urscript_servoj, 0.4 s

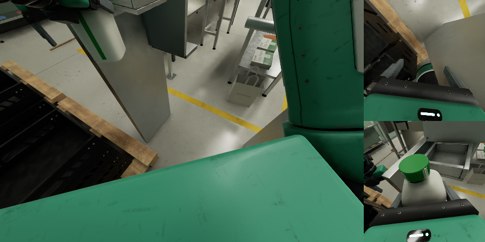R joints 130 -1 -93 97 70 -101 -74, 551 109 1010, 86 -20 -47, -23 -97 0, 85. L joints 111 33 -99 61 -71 101 -154, 719 283 884, -3 -8 -100, -6 -99 9, 110. Torso joints 335. Camera 123 -15 1111, 51 -13 -85, -24 -97 0
servoj([2.2605, -0.0252, -1.6292, 1.6898, 1.2166, -1.7685, -1.2973]) # right
rq_move(59) # right
servoj([1.9455, 0.5798, -1.7244, 1.0700, -1.2330, 1.7549, -2.6952]) # left
rq_move(0) # left
set_torso([0.335])

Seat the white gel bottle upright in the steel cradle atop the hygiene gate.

servoj([2.4451, -0.0585, -1.6343, 1.4707, 1.3744, -1.7795, -1.4355]) # right
rq_move(82) # right
servoj([1.9461, 0.5802, -1.7242, 1.0711, -1.2332, 1.7546, -2.6944]) # left
